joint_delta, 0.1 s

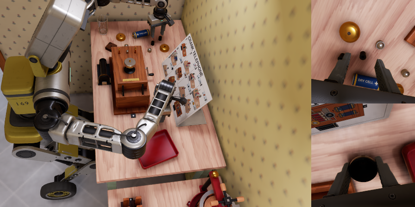R joints 94 25 -97 86 -86 85 -121, 487 -92 767, 0 0 -100, 2 -100 0, 46. L joints 107 48 -108 65 102 -90 -57, 540 372 842, 0 0 -100, -95 -30 0, 47. Torso joints 232. Base. Camera 253 -725 1844, 17 54 -83, 98 -16 10

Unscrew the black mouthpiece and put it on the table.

R501500500501500500501517 L500500500500500500500500
